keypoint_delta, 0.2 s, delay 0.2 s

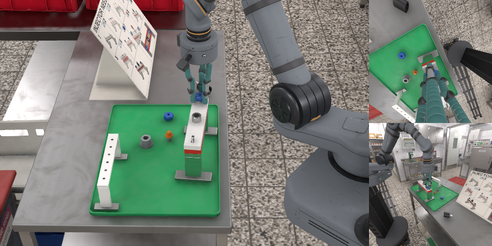R 17 943 1268, 1 100 1, 97 -1 23, 25. Camera 1090, -2 63 77, 100 3 0

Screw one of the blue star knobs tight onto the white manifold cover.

R501500499513500533483501471
